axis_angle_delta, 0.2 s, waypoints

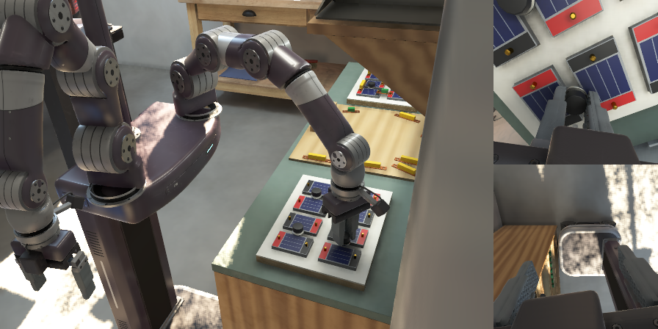R 102 -423 158, 0 1 -100, -99 -17 0, 94. L 530 -18 58, 0 0 -100, 62 79 0, 24. Base. Camera 680 -792 782, -37 75 -56, 91 40 -7

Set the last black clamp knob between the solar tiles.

right position: 0.0 0.0 0.0; rotation: -0.43 -0.90 -0.06 0.1
left position: 0.0 0.0 -0.2; rotation: -0.31 -0.95 -0.09 0.1; gripper: 1.2
base: 0.0 0.0 0.0
